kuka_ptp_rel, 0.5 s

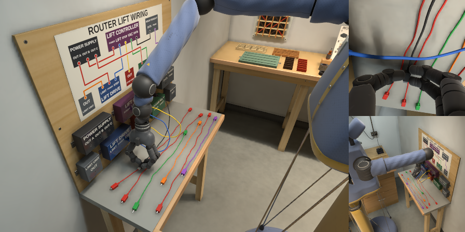R joints 91 7 -128 87 -41 5 -14, 738 128 31, -2 21 -98, -99 -11 0, 7, tips 0 -15 160, 15 14 158, -15 15 163. Torso joints 870. Base. Camera 335 681 768, 33 -74 -58, -91 -40 0

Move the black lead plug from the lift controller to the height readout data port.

PTP_REL {A1 0.89, A2 3.30, A3 2.71, A4 10.63, A5 -2.53, A6 -8.14, A7 13.40}
GRIP(0.0)
SET_torso({t1 -3.5})
